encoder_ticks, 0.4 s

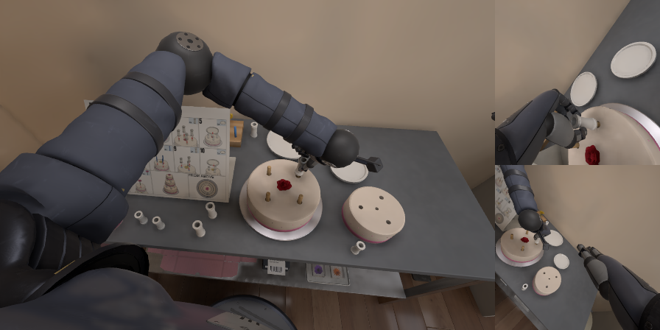R joints 125 76 -100 121 102 -69 13, 444 -263 415, 0 1 -100, 83 56 1, 29, tips 55 104 74, 27 143 97, 4 154 102, -18 145 98, -40 123 85. L joints 92 12 -114 96 54 -87 101, 543 56 152, -4 26 -96, -97 -23 -2, 11, tips 15 -28 124, 15 -63 125, 7 -45 63, -10 -43 56, -22 -42 51. Torso joints 692. Base. Head 25 53. Camera 117 31 665, 55 26 -80, 42 -91 0
3469,2918,915,3430,3210,1258,2200,29,55,104,74,27,143,97,4,154,102,-18,145,98,-40,123,85,3100,2184,749,3145,2663,1054,3194,11,15,-28,124,15,-63,125,7,-45,63,-10,-43,56,-22,-42,51,692,0,0,2048,2333,2650

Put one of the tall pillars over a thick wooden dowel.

3469,2918,915,3430,3210,1258,2200,30,56,104,74,26,143,97,4,154,102,-17,145,98,-40,123,85,3077,2179,739,3132,2642,1063,3202,0,16,-41,121,17,-52,122,7,-45,63,-10,-42,56,-21,-42,51,692,0,0,2048,2333,2650
